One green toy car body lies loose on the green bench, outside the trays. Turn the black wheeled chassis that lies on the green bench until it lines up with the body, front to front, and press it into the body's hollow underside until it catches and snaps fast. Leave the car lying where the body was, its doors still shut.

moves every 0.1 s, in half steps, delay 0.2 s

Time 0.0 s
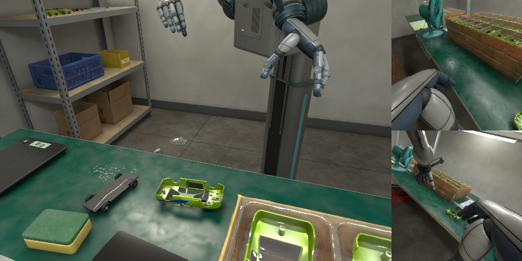C528 R489529470530592473499472404093t515490622i521603619m504605623r487605619l472601598e494466584 L549546385459585465418483555093t515510622i521397619m504395623r487394619l472398598e560450484

hold
Lm500501500
Li498500500m500515501r500508502l500502501
Li496500500m500539494r500536501l501519507
Li495500500m501558477r501558485l504543503
Lm502553465r503562465l509561482
Lm502531470r504541461l509550468
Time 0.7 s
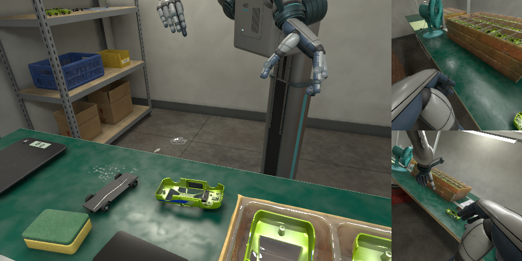C528 R489529470530592473499472404093t515490622i521603619m504605623r487605619l472601598e494466584 L549546385459585465418483555087t515510622i519397619m504421622r487415622l472408603e560450484

Li499500500m501512483r503518471l507528470
Lm501503493r501503489l503508483
Lt500499500i500501500r500501495
L494502500501502499500t500488500i499511503r500501496l501500497
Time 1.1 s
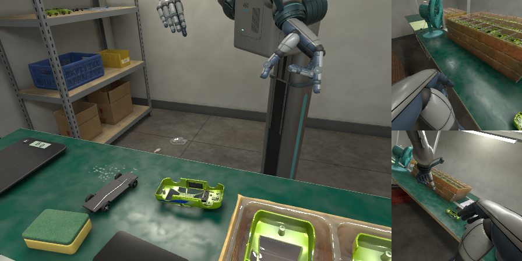C528 R489529470530592473499472404093t515490622i521603619m504605623r487605619l472601598e494466584 L549546385459585465418483555065t515510622i516397619m506463589r491468582l481467575e560450484

L486504500504508496500l501500498
L472508497506516492500t500489500
L459514496510522487500i500501500r500500499
L449518497513528484500t500488500i500511502m500501498r500501498l501501499
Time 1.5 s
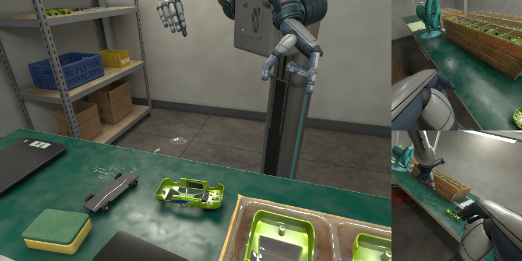C528 R489529470530592473499472404093t515490622i521603619m504605623r487605619l472601598e494466584 L547546385460586469420484558050t515500622i515406621m506463587r491469579l482467571e561450483

L445520498514530486500t500496500i500504501m499500500r500500499l500500501
L443520500513532487500i500501501l500500501
L442520501513532487500t500495500i500507501m500500501l500500501
L443520503513532487500t501481498i501520501m501502496r500501496l501500497e509502446
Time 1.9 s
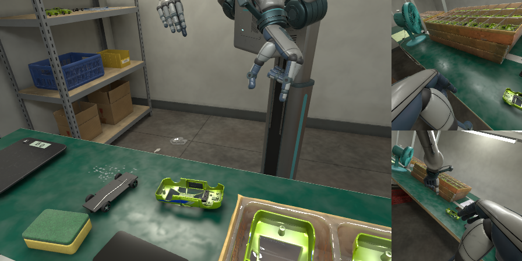C528 R489529470530592473499472404093t515490622i521603619m504605623r487605619l472601598e494466584 L536550384465592486432485572038t515491622i515413622m506464586r491469578l482468570e561449475

L442520504514534489500t500497500i500507501m501500500r500500499l501500500
L443522506513534490500t500506500i500493499r500500501
L445524507511534492500r500500502
L442522507513534493500
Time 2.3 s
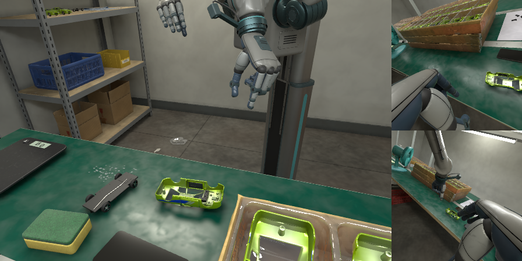C528 R489529470530592473499472404093t515490622i521603619m504605623r487605619l472601598e494466584 L523555386472596504451483585023t516482622i516424623m507465585r491469577l482468569e562450463

L441522508513534496500
L443522508513534496500
L443522508511534497500t500501500
L443520508511536500500
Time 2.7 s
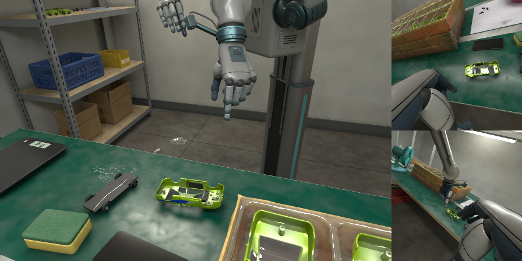C528 R489529470530592473499472404093t515490622i521603619m504605623r487605619l472601598e494466584 L509561388482596521476475594039t515492622i515412622m507464586r491469579l482468570e562454449

L446518508510536501500e510528442
L458514506506536500500
L472508503501536499500
L482502501499536499500
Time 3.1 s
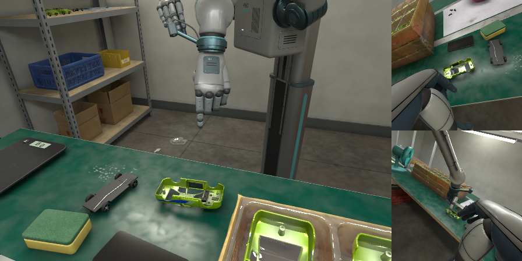C528 R489529470530592473499472404093t515490622i521603619m504605623r487605619l472601598e494466584 L499565390489594531499469595040t515493622i515412622m507464586r491469579l482468570e563459440

L490500501497534497500
L496502501496534496500
L496502501496536496500
L493500501496538496500e521516473
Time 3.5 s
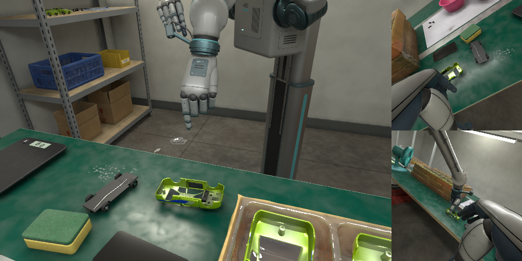C528 R489529470530592473499472404093t515490622i521603619m504605623r487605619l472601598e494466584 L496566390501595531527470591040t515493622i515412622m507464586r491469579l482468570e566463433

L493500501496536496500
L494500500496536496500
L496500501496536496500
L494500503497536497500
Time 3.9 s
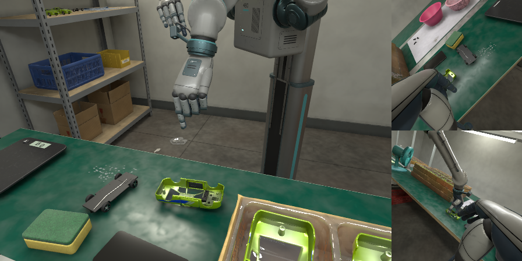C528 R489529470530592473499472404093t515490622i521603619m504605623r487605619l472601598e494466584 L495566391512596527548471582040t515493622i515412622m507464586r491469579l482468570e569465429

L494500503496536496500
L496502501496536496500
L494500503496536496500
L494500503496536496500
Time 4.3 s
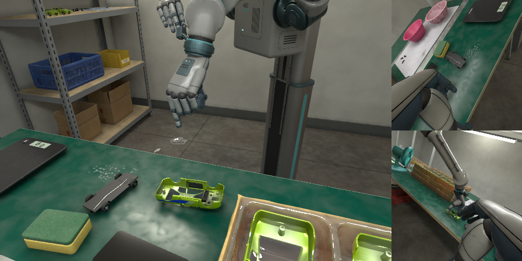C528 R489529470530592473499472404093t515490622i521603619m504605623r487605619l472601598e494466584 L494566391521596519569471567040t515493622i515412622m507464586r491469579l482468570e572469424

L496500501496536496500e514524477
L496502501496536496500
L496502501496536496500
L494500503496536496500
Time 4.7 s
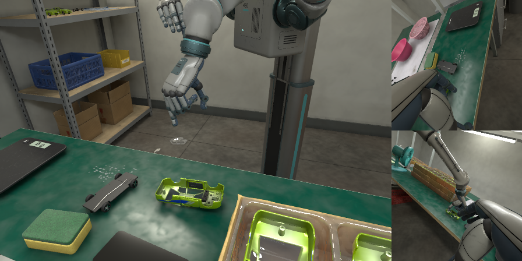C528 R489529470530592473499472404093t515490622i521603619m504605623r487605619l472601598e494466584 L493566391529595509584471546040t515493622i515412622m507464586r491469579l482468570e575473420

L496500504496536496500
L496502504496536496500
L497500503496536496500
L490502501497536497500
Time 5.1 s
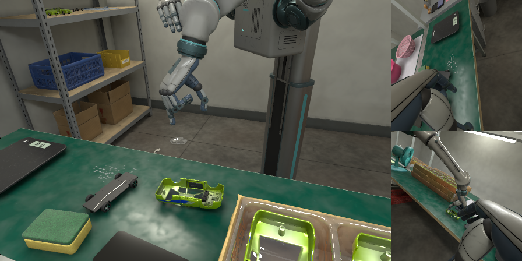C528 R489529470530592473499472404093t515490622i521603619m504605623r487605619l472601598e494466584 L492566391533594496593468519040t515493622i515412622m507464586r491469579l482468570e576478416

L480504503499536499500
L465506501500534503500
L449510500500534508500
L441512497500534514500
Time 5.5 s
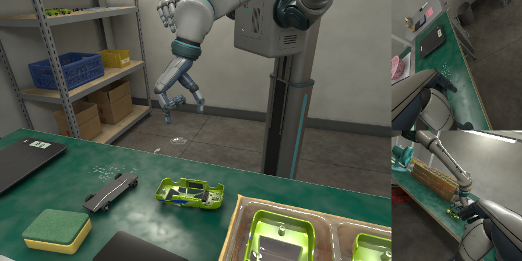C528 R489529470530592473499472404093t515490622i521603619m504605623r487605619l472601598e494466584 L489566391532594486595468496040t515493622i515412622m507464586r491469579l482468570e575482414

L438514491500534517500
L438516483499530521500
L436518473496528524500
L438518463491526525500
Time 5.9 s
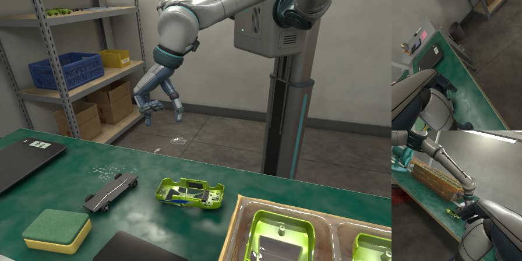C528 R489529470530592473499472404093t515490622i521603619m504605623r487605619l472601598e494466584 L474570389515597479593479470040t515493622i515412622m507464586r491469579l482468570e567492411

L441522455487522527500
L448524445483518528500
L454526433479514530500
L462526425476510527500
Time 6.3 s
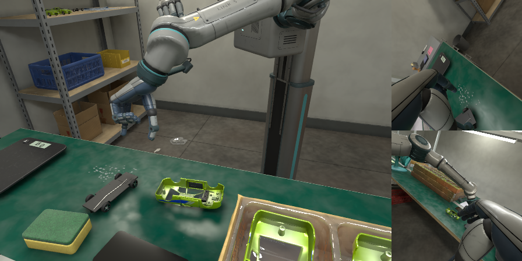C528 R489529470530592473499472404093t515490622i521603619m504605623r487605619l472601598e494466584 L461574380495596471589492456040t515493622i515412622m507464586r491469579l482468570e562500410

L472526421473506524500
L483522432476502518500
L492516452482500513500
L496508473489500508500
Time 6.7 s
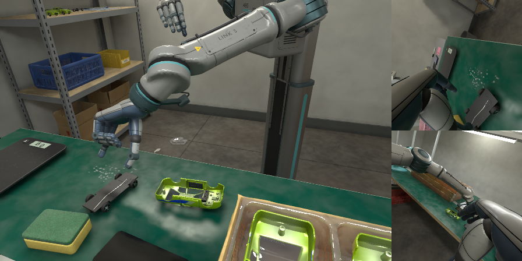C528 R489529470530592473499472404093t515490622i521603619m504605623r487605619l472601598e494466584 L453580362475585454587499451040t515493622i515412622m507464586r491469579l482468570e557514410

L499502487
hold
hold
L500502503
